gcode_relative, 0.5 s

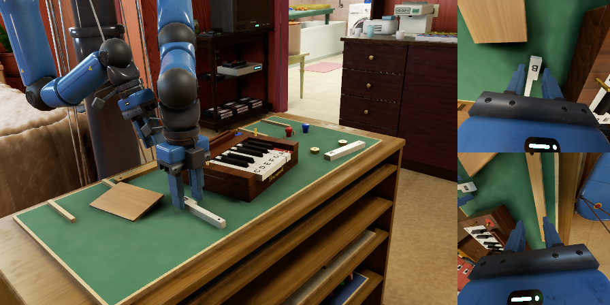R 414 16 81, 31 22 -93, -88 -30 -36, 38. L 645 15 34, 0 0 -100, -31 95 0, 37. Base. Camera 1330 -205 423, -84 39 -38, 44 90 -5

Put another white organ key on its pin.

T2 G91 G1 X0.0 Y0.0 Z0.0 A-0.2 B-0.1 C0.0 S0.0
